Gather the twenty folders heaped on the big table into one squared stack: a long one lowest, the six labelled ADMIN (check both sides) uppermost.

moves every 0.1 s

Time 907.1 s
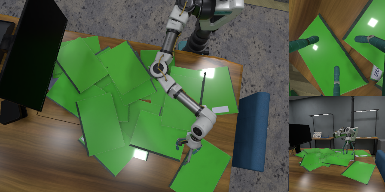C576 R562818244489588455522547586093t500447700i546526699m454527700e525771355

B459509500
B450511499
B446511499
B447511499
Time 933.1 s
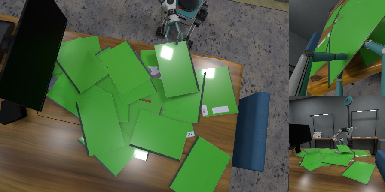C576 R560829420518520404473595515062t500522685i534531700m466530699e495817565

R489465443488495534500t500517487
R490469450488495535500
R492473457489495537500
R493476462490495537500
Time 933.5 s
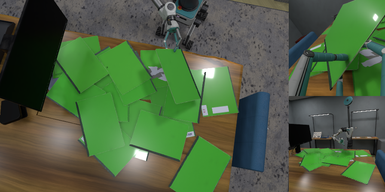C576 R556818403516514402436577501063t500523683i533531700m465530700e496805551

R494479465490495538500
R494481468491496538500
R495483471491496538500
R495483473491496538500
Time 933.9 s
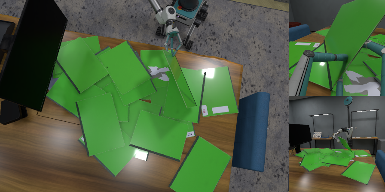C576 R554811392516511402410542490063t500523683i533531700m465530700e498794541

R496484474491497538500
R495484474492497538500
R496485476492498536500
R496486479493498532500
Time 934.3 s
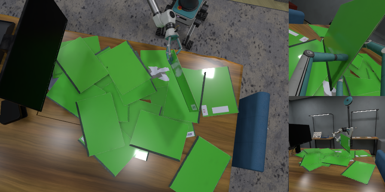C576 R552806383515508401401499485063t500523683i533530700m465530700e501785534

R498490485495499523500
R500494492497499513500
hold
hold
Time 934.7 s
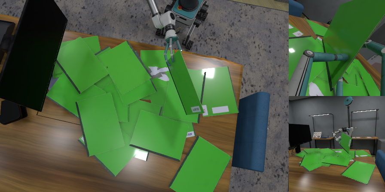C576 R551804380515507401403483484063t500523683i533530700m465530700e503781531

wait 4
R502499501
hold
hold
hold
R497501504500504492500
R492503507502508483500
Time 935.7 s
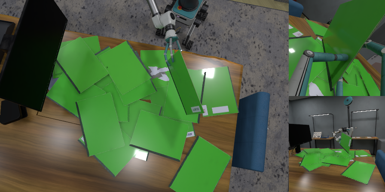C576 R551804380514507401402485485063t500523683i533530700m465530700e503781531

R487506509503512475500
R485506510503515470500
R484507510502516468500
R484507510500517468500
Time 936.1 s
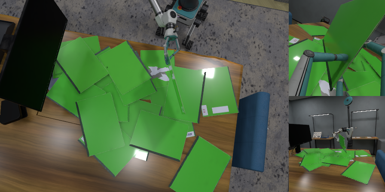C576 R545806383502509400401517500063t500523683i533531700m465530700e502785533

R483508510499517468500
R483507510498517468500
R483507510497516468500
R483507510495517468500
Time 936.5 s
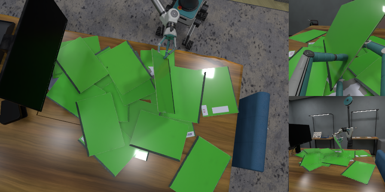C576 R538808386486511402417552518064t500523683i533531700m465530700e503793535

R483508510494517469500
R483508509493517469500
R483507509492517470500
R483507509491518470500
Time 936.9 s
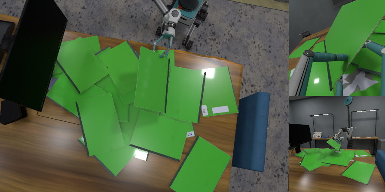C576 R531811389472513405446580527064t500523683i533531700m465530700e508802537

R482507510490518470500
R481508510489519471500
R478510511488521473500
R475511512488523475500
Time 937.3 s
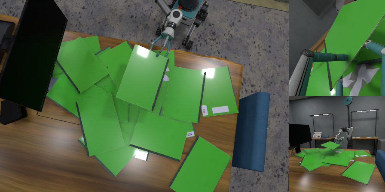C576 R523814393456515411483595525064t500523683i533531700m465530700e515809538

R471514514489526479500
R466516516490528483500
R461519517493530489500
R458521518497531493500
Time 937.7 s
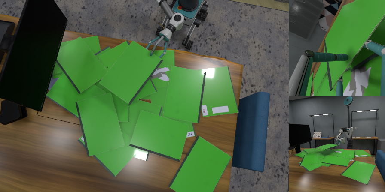C576 R510819399434518427511598515064t500523683i533531700m465530700e524814535

R463519516500528496500
R471515513501522498500
R483509509501514499500
R492504505500507500500
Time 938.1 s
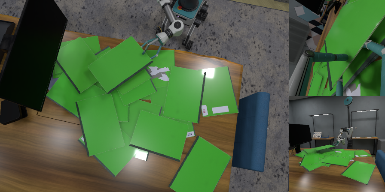C576 R497825404418522447518598511064t500523683i533531700m465530700e533811530

hold
hold
R501499501500500501500
hold
B502501501
